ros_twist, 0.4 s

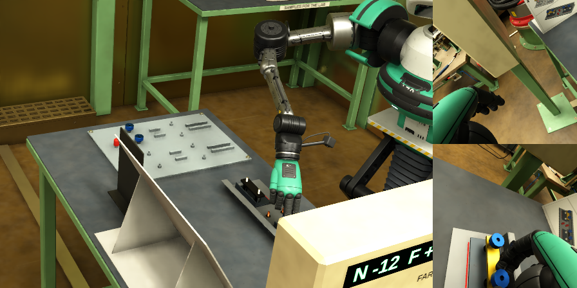R 506 5 41, -1 0 -100, 62 78 -1, 17, tips 14 30 124, 23 63 125, 7 61 124, -10 40 58, -21 41 52. L 352 481 229, 0 0 -100, -100 0 0, 96, tips 15 12 123, 21 -106 124, 4 -106 125, -13 -107 122, -28 -104 102. Base. Camera 1611 939 1018, -58 -65 -49, -78 62 11

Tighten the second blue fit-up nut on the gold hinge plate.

right_twist: {linear: {x: 0.001, y: 0.002, z: 0.000}, angular: {x: 0.00, y: -0.01, z: -1.73}}
right_gripper: {position: 0.003}
right_thumb: {thumb_x: 0.003, thumb_y: 0.002, thumb_z: 0.000}
right_index: {index_x: 0.000, index_y: 0.000, index_z: 0.000}
right_middle: {middle_x: 0.000, middle_y: 0.000, middle_z: 0.000}
right_ring: {ring_x: -0.001, ring_y: 0.003, ring_z: -0.003}
right_little: {little_x: -0.001, little_y: 0.003, little_z: -0.003}
left_twist: {linear: {x: 0.000, y: 0.000, z: 0.000}, angular: {x: 0.00, y: 0.00, z: 0.00}}
left_gripper: {position: 0.096}
left_thumb: {thumb_x: 0.000, thumb_y: 0.000, thumb_z: 0.000}
left_index: {index_x: 0.000, index_y: 0.000, index_z: 0.000}
left_middle: {middle_x: 0.000, middle_y: 0.000, middle_z: 0.000}
left_ring: {ring_x: 0.000, ring_y: 0.000, ring_z: 0.000}
left_little: {little_x: 0.000, little_y: 0.000, little_z: 0.000}
cmd_vel: {linear: {x: 0.000, y: 0.000}, angular: {z: 0.000}}
